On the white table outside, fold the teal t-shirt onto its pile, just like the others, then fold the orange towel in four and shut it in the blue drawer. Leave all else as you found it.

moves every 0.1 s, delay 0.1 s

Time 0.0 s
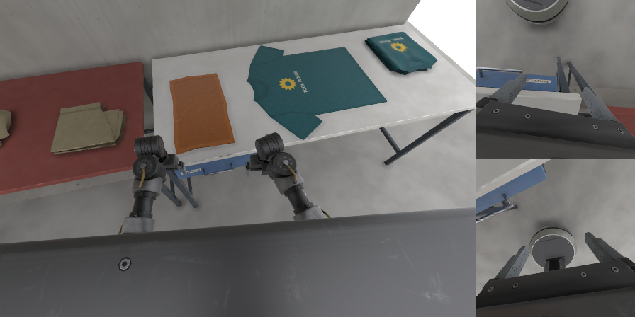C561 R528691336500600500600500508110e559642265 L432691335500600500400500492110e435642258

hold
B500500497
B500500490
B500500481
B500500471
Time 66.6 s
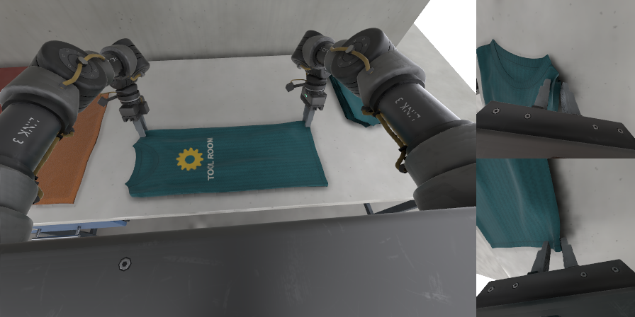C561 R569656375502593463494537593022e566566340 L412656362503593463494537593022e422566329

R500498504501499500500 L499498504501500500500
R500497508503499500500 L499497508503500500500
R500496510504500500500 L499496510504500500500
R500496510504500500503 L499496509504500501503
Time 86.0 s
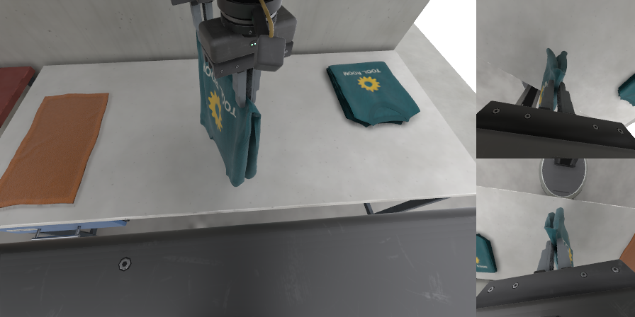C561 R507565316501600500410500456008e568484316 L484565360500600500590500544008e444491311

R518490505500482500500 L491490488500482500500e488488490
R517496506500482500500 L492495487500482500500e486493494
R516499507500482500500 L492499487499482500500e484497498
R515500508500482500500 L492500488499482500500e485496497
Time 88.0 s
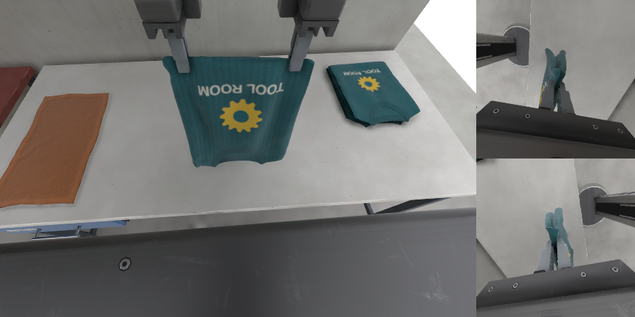C561 R528561334500600500504500400008e587482312 L478561332500600500497500600008e422483303

R500500502500497500500
R500500501 L500500499
hold
hold
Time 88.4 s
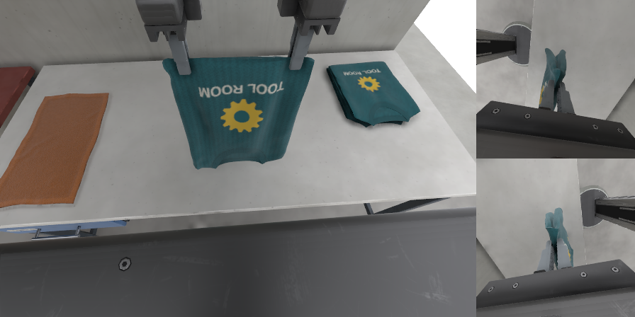C561 R528561335500600500507500400008e587483312 L478561331500600500493500600008e422483303

hold
hold
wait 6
B500500498
B500500492
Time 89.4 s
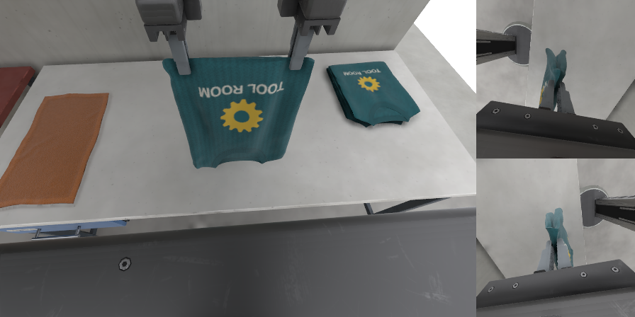C561 R528561335500600500507500400008e587483312 L478561331500600500494500600008e422483303

B500500484
B500500476
R502500499 B500500469
L502499500 B500500462
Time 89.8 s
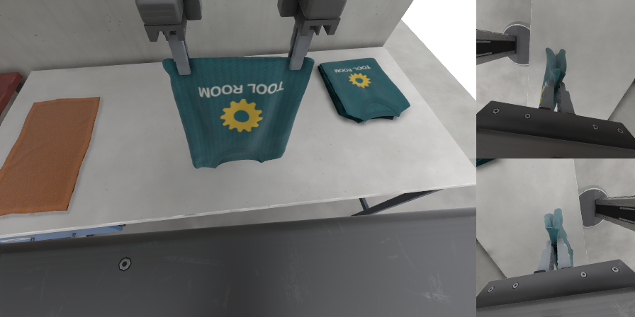C561 R528561335500600500507500400008e587483312 L478561331500600500494500600008e422483303

B500500455
R501499500 B500500449
B500500444
L501500499 B500500438
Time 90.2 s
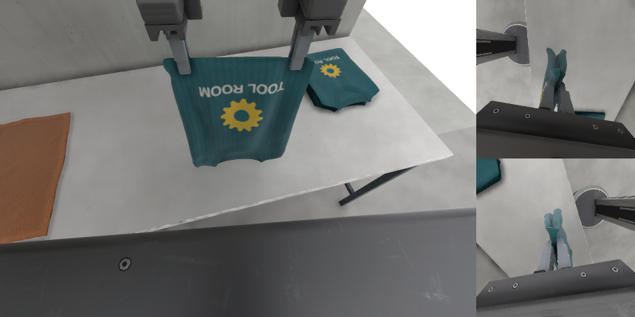C561 R528561335500600500507500400008e585483313 L479561331500600500493500600008e421483301

R501500499 B500500433
R501500499500501500500 B500500429
B500500425
B500500421
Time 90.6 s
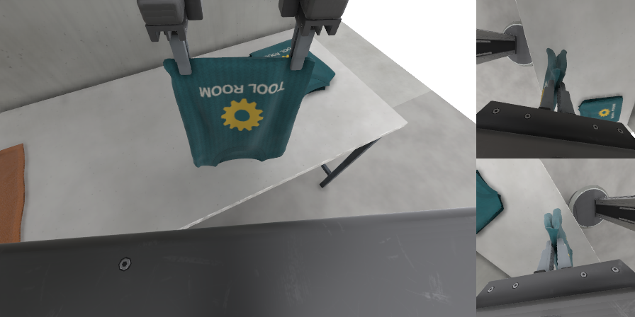C561 R529562335500600500507500400008e587483312 L479561331500600500493500600008e422483303

R501499499 B500500421
B500500419
B500500417
B500500417
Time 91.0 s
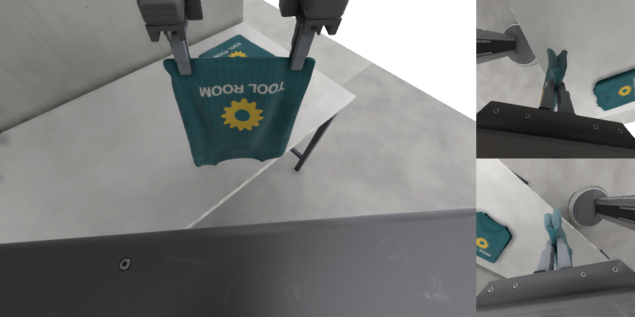C561 R529561335500600500506500400008e585483314 L479561331500600500493500600008e420483300

B500500417
B500500418
B500500419
B500500423
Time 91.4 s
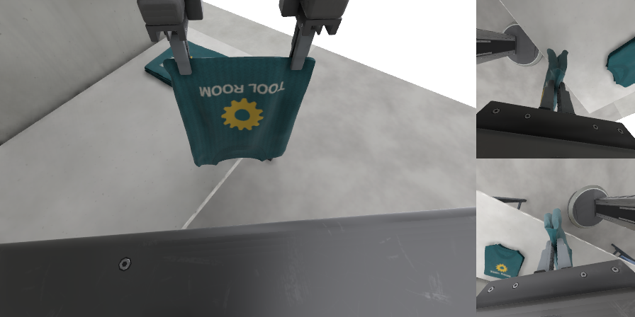C561 R529561335500600500506500400008e587483311 L479561331500600500493500600008e422483303

B500500425
B500500428
B500500434
B500500438
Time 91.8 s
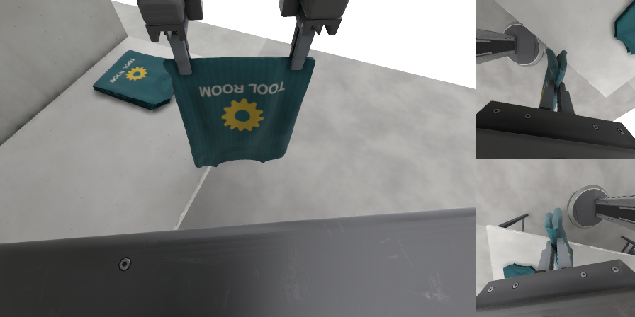C561 R529561335500600500506500400008e585483314 L479561331500600500493500600008e420483301

B500500444
B500500449
B500500456
R499500500 B500500463
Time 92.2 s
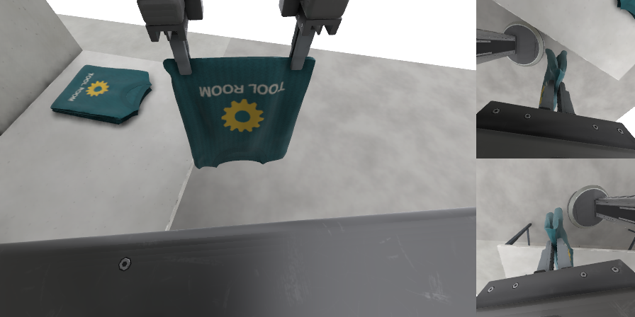C561 R529561335500600500506500400008e587483312 L479561331500600500493500600008e422483303

B500500470
R498500500 L498500500 B500500477
B500500484
B500500492
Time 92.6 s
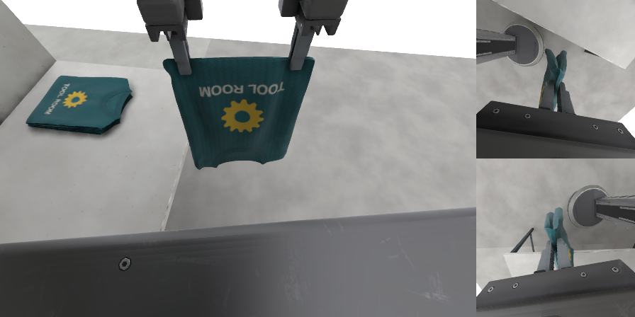C561 R528562335500600500506500400008e586483312 L478561331500600500493500600008e422483303

B502500497
L499499499 B507500500
B515500501
R499500502500499500500 B523500501
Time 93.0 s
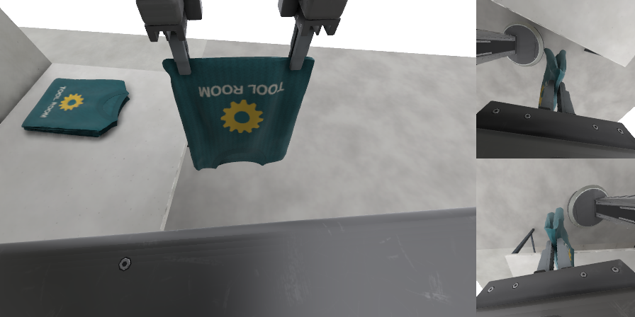C561 R528561335500600500506500400008e587483312 L478561332500600500493500600008e422483303

B531500500
R500501503 B539500500
B545500500
B550500500
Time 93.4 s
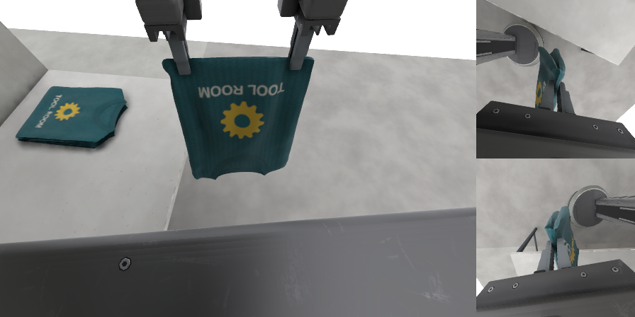C561 R528561335500600500507500400008e587483310 L478561331500600500493500600008e422483301

B556500500
B561500499
B565500499
B567500500
